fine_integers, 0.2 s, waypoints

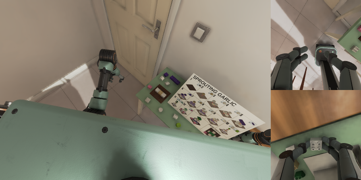R 262 -650 763, 6 4 -100, -63 78 0, 29, tips 0 -23 146, 12 23 146, -12 23 147. L 468 219 914, 0 0 -100, 0 -100 0, 44, tips 0 31 146, 12 -30 147, -12 -30 147. Base. Camera 113 10 1561, 43 8 -90, 19 -98 0
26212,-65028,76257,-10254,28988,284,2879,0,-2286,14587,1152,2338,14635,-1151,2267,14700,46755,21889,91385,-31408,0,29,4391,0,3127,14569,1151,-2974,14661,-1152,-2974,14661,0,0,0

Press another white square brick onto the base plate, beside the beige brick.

26213,-65026,76234,-10253,28989,288,1255,0,-849,14032,1151,1346,14390,-1152,1178,14347,46750,21890,91386,-31410,-1,33,4479,0,3124,14575,1152,-2975,14697,-1151,-2975,14697,-4,15,-2
